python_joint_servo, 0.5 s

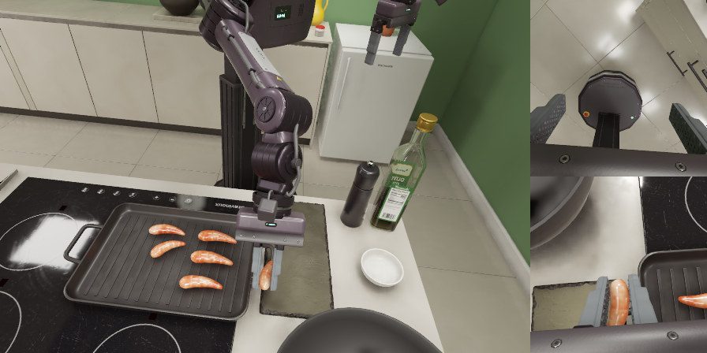R joints 88 33 -119 25 -49 3 136, 717 -565 81, 39 -38 -83, -69 -72 0, 20. L joints 149 -9 -142 83 -31 64 -170, 512 -28 307, 0 0 -100, 0 -100 0, 110. Torso joints 796. Camera 925 -775 567, -56 51 -65, 64 77 6
right.servo_j([1.538, 0.584, -2.079, 0.430, -0.861, 0.056, 2.373])
right.gripper.move(0.020)
left.servo_j([2.596, -0.153, -2.470, 1.443, -0.533, 1.117, -2.975])
left.gripper.move(0.110)
torso.move(0.796)

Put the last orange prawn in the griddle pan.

right.servo_j([1.538, 0.771, -2.000, 0.481, -0.912, -0.005, 2.366])
right.gripper.move(0.018)
left.servo_j([2.597, -0.152, -2.469, 1.445, -0.533, 1.116, -2.975])
